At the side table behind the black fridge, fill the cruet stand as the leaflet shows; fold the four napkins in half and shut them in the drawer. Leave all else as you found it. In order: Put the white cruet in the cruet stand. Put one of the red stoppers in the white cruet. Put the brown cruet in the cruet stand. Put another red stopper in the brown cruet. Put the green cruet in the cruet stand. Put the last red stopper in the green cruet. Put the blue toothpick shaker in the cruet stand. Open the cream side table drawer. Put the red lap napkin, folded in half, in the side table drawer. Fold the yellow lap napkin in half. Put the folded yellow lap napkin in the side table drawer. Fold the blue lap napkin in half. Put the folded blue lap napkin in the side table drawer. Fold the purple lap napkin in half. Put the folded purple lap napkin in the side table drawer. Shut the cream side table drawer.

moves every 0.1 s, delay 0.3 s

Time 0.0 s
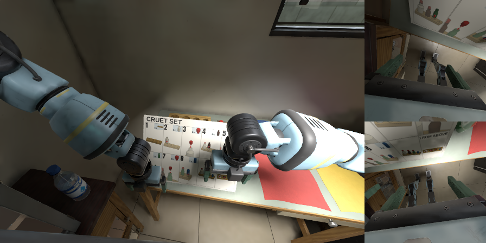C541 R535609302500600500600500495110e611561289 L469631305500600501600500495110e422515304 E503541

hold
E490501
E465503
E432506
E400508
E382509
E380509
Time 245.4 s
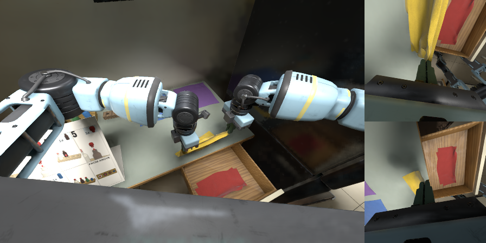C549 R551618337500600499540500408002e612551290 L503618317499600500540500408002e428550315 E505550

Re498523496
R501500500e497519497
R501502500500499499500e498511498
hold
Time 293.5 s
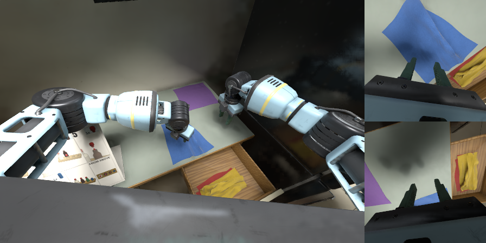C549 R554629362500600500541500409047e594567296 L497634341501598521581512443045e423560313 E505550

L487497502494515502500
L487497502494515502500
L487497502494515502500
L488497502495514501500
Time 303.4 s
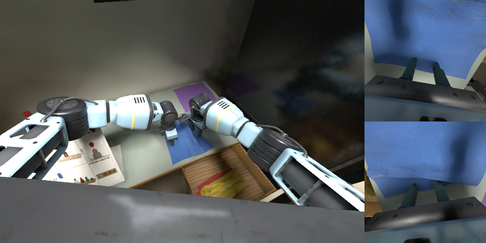C549 R519652358500600500438500578038e563582296 L485652346500600500532501405037e423568311 E505550

R500504500500500500497 L500504500500500500496
hold
R500503501 L500504499499501500497
hold
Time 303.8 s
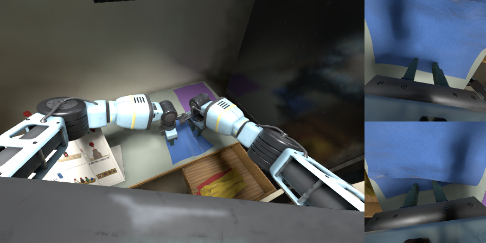C549 R519652358500600500438500578033e563583296 L485652347500600501532501405033e423568311 E505550

R500503501500500501495 L500504499499500500497
hold
L500503499
hold
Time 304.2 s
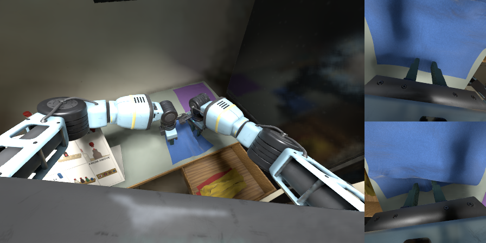C549 R519652358499600500437500578028e563582296 L485652347499600501532501405028e424568311 E505550

R500504500500500500495 L500504499500500499495
hold
R500503500 L500504498499500500500
hold
R500504500500500500495 L500504499499500500495
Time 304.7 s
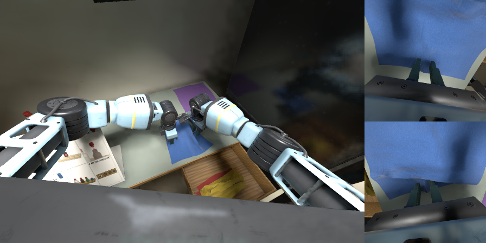C549 R519652358499600500437500578024e563582296 L485652347500600501532501405023e423568311 E505550

hold
R500503500
hold
R500504500500500500495 L500504499500500500495
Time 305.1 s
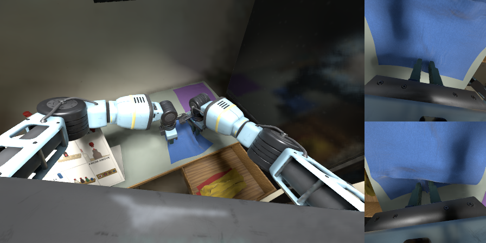C549 R519652358500600500437500578019e563582296 L485652347500600501532501405019e423568311 E505550

hold
R500503500
hold
R500504500499500501496 L500504499499500500496
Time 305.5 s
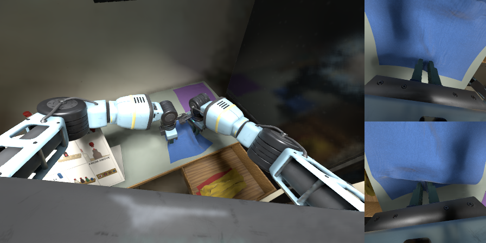C549 R519652358500600500437500578014e563582296 L485652347499600501532501405014e423568311 E505550

hold
R500503500500501500497 L499504499499500500497
hold
R500504500500500500497 L500504499500500500497
hold
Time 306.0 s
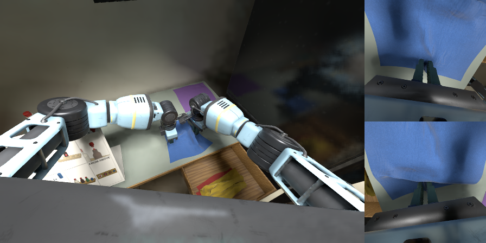C549 R519652358499600499437500578006e563582296 L485652347499600501532501405006e424568311 E505550

hold
hold
hold
hold
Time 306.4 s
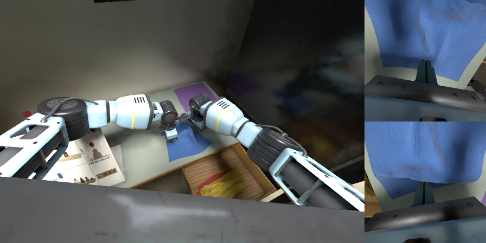C549 R519652358499600500438500578002e563582296 L485652347499600501532501405002e424568311 E505550

R501503500
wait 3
R503503501500501500500 L500502498
R505501502500503500500 L500500497499498499500
R509499504500506499500 L501496497499496499500
R513497505500509499500 L502491497499495500500
R515494506500511500500 L502486497499496500500
R516492506500512500500 L501485497499497500500
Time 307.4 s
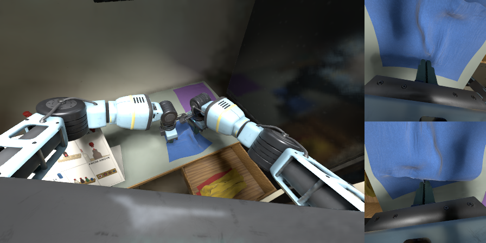C549 R521651359500600500441500581002e564582296 L486651345500600500535500406002e423567311 E505550

R515489506500511500500 L501484497
R513487504500509500500 L502484498
R509485502500505500500 L502484498
R505483500 L501484498500500500500
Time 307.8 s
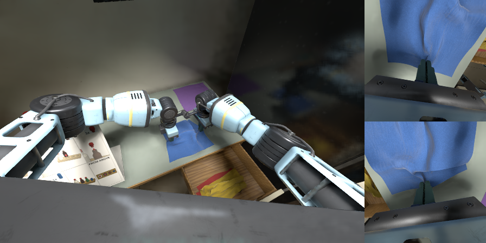C549 R527648361500600500456500590002e568581297 L486644344500600499539499408002e421564312 E505550

R504481498 L501484498
R503480498 L501484498
R503480498 L501484498e498489501
R503481498 L501485498e499488501
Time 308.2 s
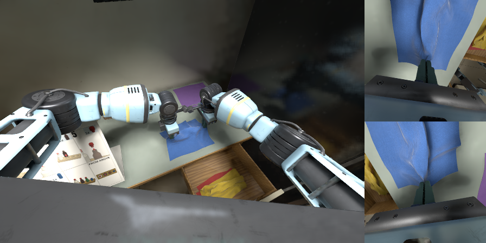C549 R530640362500600500460500592002e573579297 L487637344500600499539499408002e420561312 E505550

R502482498 L501484499
R503482498 L501485498
R503481498 L502484498
R503480498 L502484498
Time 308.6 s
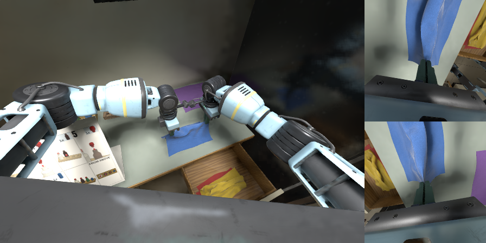C549 R532632361500600500460500592002e576576298 L488630343500600499540499408002e419557313 E505550

R502483498 L501486498
R502487499 L501489499
R501491499 L501492500
R501494500 L500495499
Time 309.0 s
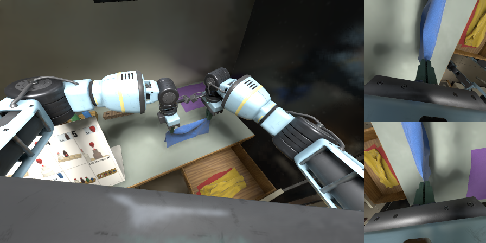C549 R533623361500600500460500592002e579573299 L488623342500600499540499408002e418553313 E505550

R500497500 L500498499
hold
hold
hold
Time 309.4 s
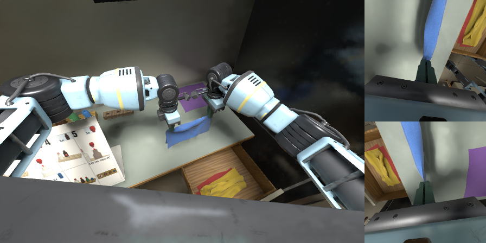C549 R533620360500600500460500592002e580572299 L488620342500600499540499408002e418552313 E505550

hold
hold
hold
hold
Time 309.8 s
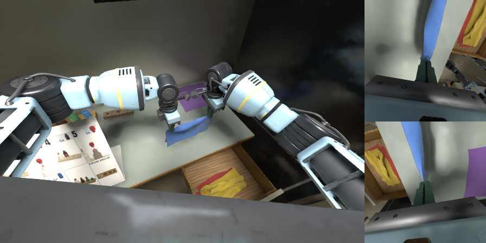C549 R533620360500600500460500592002e580572299 L489620342500600499540499408002e418552313 E505550

hold
hold
hold
hold
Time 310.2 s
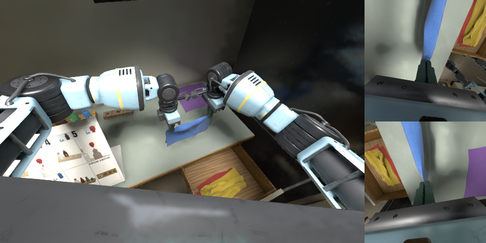C549 R533620360500600500460500592002e580572299 L489620342500600499540499408002e418552313 E505550

hold
hold
hold
hold
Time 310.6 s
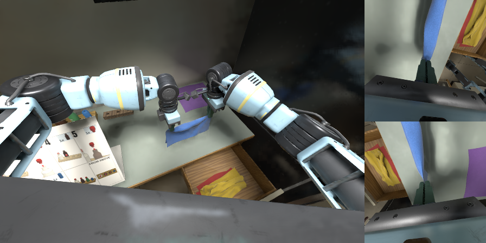C549 R533620360500600500460500592002e580572299 L489620342500600499540499408002e418552313 E505550

hold
hold
hold
hold
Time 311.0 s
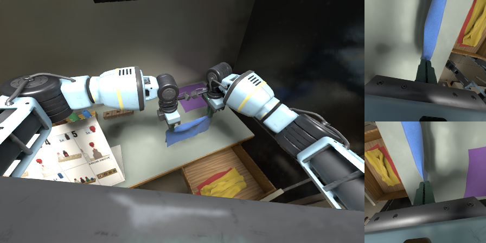C549 R533620360500600500460500592002e580572299 L489620342500600499540499408002e418552313 E505550

hold
R502502499 L502501499
R505504497 L504503497
R509506495 L507506494
R511508494 L509509492
R514510492 L512511490
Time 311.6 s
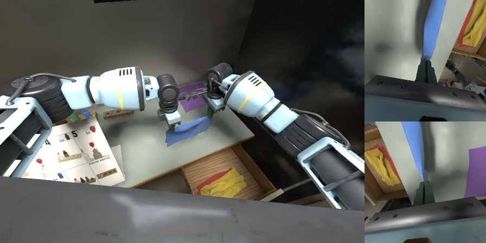C549 R534621360500600500460500592002e581573298 L489621342501600499540499408002e419553313 E505550

R516512490 L514511489501500500500
R517511488500501500500 L516510487
R517509487 L516509486
R517507486 L516507485e513501502
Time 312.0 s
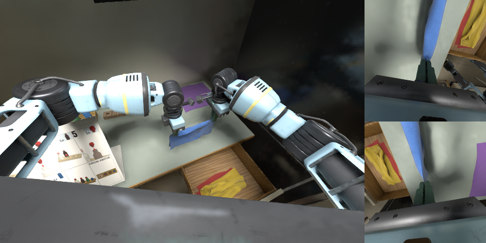C549 R540625356500600500460500592002e587576295 L494625337500600500540500408002e423555314 E505550

R517505485499500500500 L516504484
R517504484 L516502484
R517502484 L516502483
R517502483 L515502483
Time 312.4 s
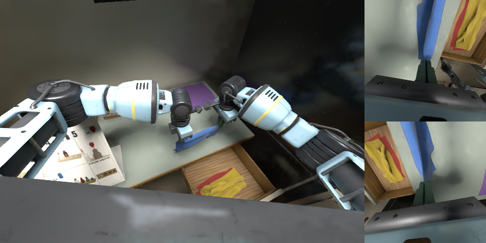C549 R548628350500600500460500592002e596579290 L502628331500600500539500408002e428556314 E505550

R516502483 L515503483
R516504483 L515504483500500501500
R516504483 L515504483
R515505483 L515504483
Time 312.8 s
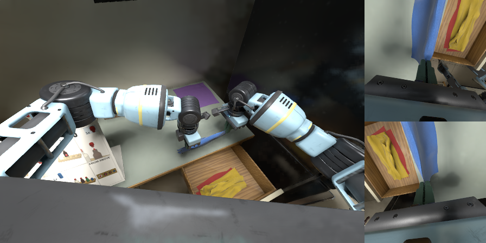C549 R555629343500600500460500592002e605581285 L509629324501600500540500408002e433558315 E505550

R515506483 L515506483
R514508484 L514509484
R513510485 L513511486
R511515488 L509516490
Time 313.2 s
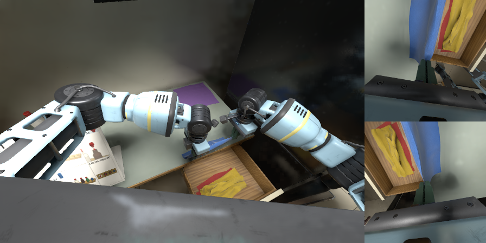C549 R562631336500600500460500592002e613582278 L515631316500600500540500408002e440560314 E505550

R507519493 L506520493
R504523496 L503522496e506510497
R502523499 L501522499e504509498
R501523499 L500523500e503511497
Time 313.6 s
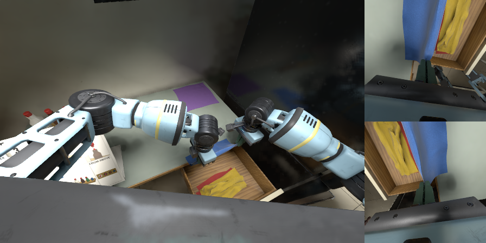C549 R566638330500600499460500592002e617584272 L520638311500600500539501408002e445565313 E505550

R500524499 L500524500
R501523500 L501522499
R501523498 L502523497
R502522496 L503522495
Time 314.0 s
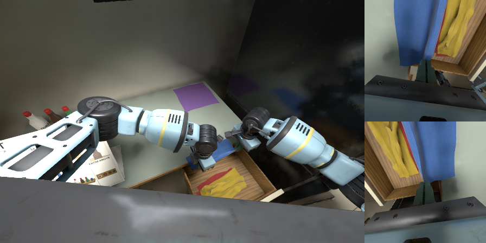C549 R567648330500600499460500592002e616587270 L520648311500600500539501408002e447570311 E505550

R503522492 L503521492500499500500
R506518488 L505517488
R507513484 L507513484
R507509484 L507509484
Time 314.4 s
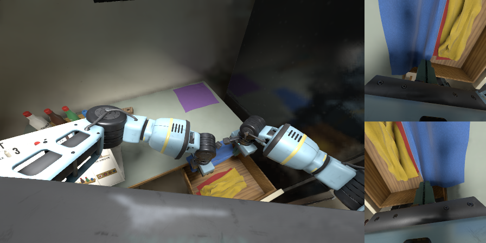C549 R568658328500600499460501592002e615591268 L521658309500600500540500408002e449576309 E505550

R506507486 L505507487
R505505490 L504505490
R503503493 L503503493
R501502497 L501501497
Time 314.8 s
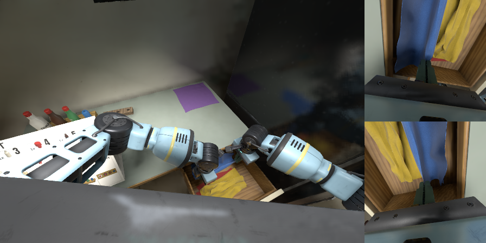C549 R570662321500600500461500592002e619592263 L524663303500600501540501408002e452579307 E505550

hold
R500500500
L500500500
hold
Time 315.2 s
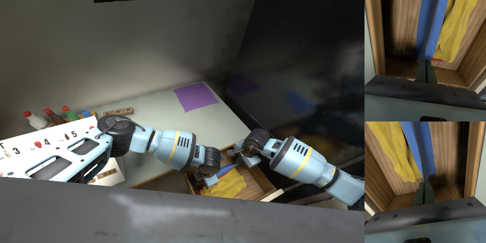C549 R571663319500600499461500592002e620592261 L525663301500600500540500408002e453580306 E505550

hold
R501501499 L501501498
R502502497 L502502496
R503504493 L503504494e504500499
R504505490 L504505491e506501498
R506507488 L505506488
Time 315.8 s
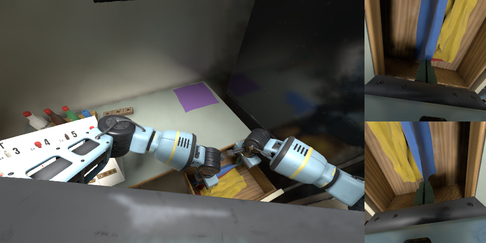C549 R572664319500600499461500592002e620592261 L525664300500600500540500408002e454581306 E505550

R507508487 L506507486499500500500
R507508486501499500500 L506508486
R507508486 L507509486
R506509487 L506509486
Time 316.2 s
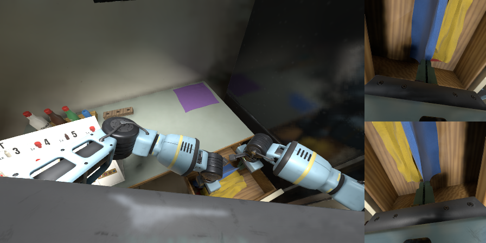C549 R574667314500600500461500592002e623592257 L527667295500600500540500408002e457582304 E505550

R506511487 L506510486
R506511488 L506511487
R506511488 L505511487
R505512488 L505512488
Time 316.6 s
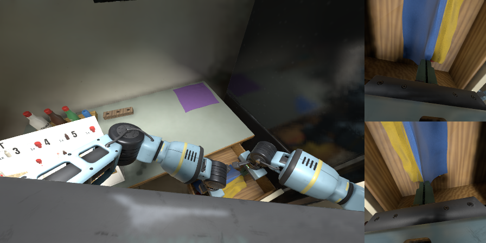C549 R577671308500600500460500592002e625592252 L530671289500600500540500408002e460586301 E505550

R505512489 L505512489
R505511490 L504511490
R504509492 L503508492
R503507494 L502506494
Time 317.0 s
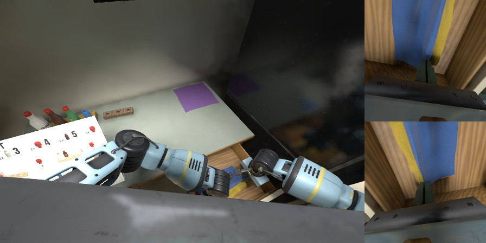C549 R579676303500600500460500592002e627592248 L532676283500600500540500408002e463590298 E505550

R502504497 L502504496
L501502498
L500501499
hold
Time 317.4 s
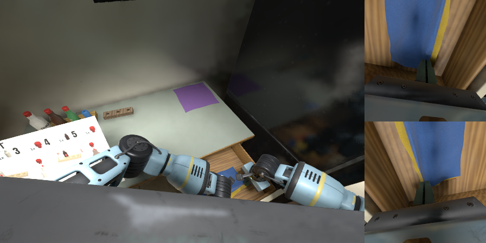C549 R580679300500600500460499592002e627593246 L534679281500600500540500408002e465592296 E505550

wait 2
R500500500500500499510 L500500500500500500508
R500500500500500499508
R500500500500500500500
hold
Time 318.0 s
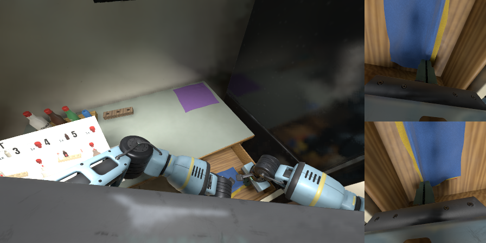C549 R581679300500600500460500592004e627593246 L534679281500600500540500408006e465592296 E505550

R500500500500500500510 L500500500500500500510
hold
hold
hold
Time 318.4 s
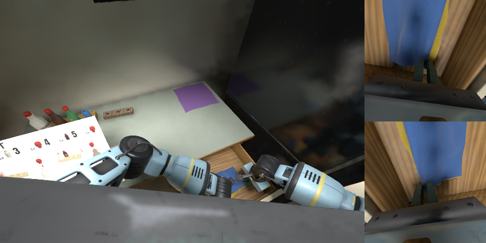C549 R581679300500600500460500592010e627593247 L534679280500600500540500408020e465592296 E505550

hold
hold
hold
hold
R500500500500500500510 L500500500500500500510
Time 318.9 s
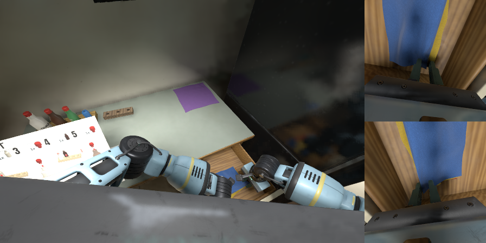C549 R580679300500600500460500592020e627593247 L534679280500600500540500408020e465592296 E505550

hold
hold
hold
hold
hold
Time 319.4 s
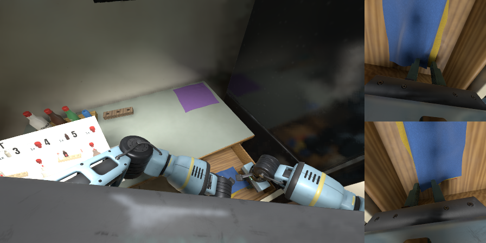C549 R580679300500600500460500592030e627593247 L534679280500600500540500408030e465592296 E505550

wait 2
R500497500 L500497500
R500493500 L500493500e500494505
R500487500 L500487500e499491507
R500481500 L500481500e497490508
R500475500 L499475500e496488509
R500471499 L499471501e496485510
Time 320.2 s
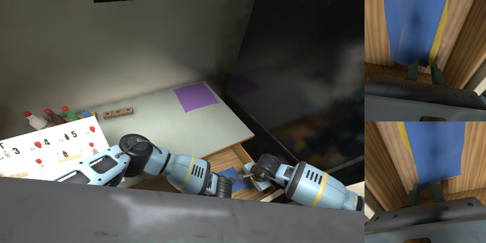C549 R580676300500600500460500591030e628591246 L534676280500600500540500408030e465590297 E505550

R500470500 L500470500e497485510
R500473500 L500473500e498487508
R499480500 L499480500e498490506
R500486500 L500486500
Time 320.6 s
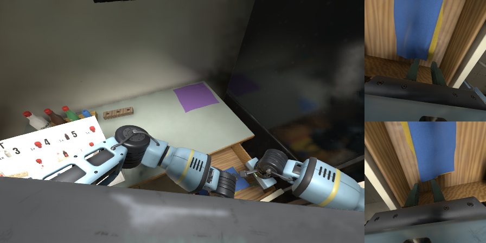C549 R581664300500600501460500592030e632587246 L534664281500600500540500408030e464584302 E505550

R500493500 L500493500
R500497500 L500497500
hold
hold
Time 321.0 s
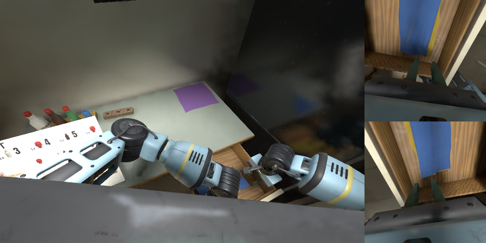C549 R581657300500600500460500592030e633584246 L534657281500600500540500408030e463581303 E505550

R497498503 L499499501
R494494507500499500500 L498496502
R491489513500497500500 L497493504
R488485517500496500500 L496490505
R484481523500495500500 L494487506
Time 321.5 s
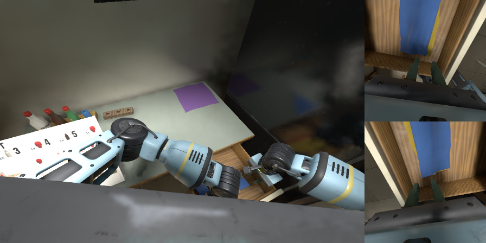C549 R580656301500600500460500591030e632584248 L533657281500600500540500408030e462580304 E505550

R482479527500494500500 L493486507
R484480529500492499500 L493486507
R489482529502490498500 L493485507
R493484528504488497500 L492485507
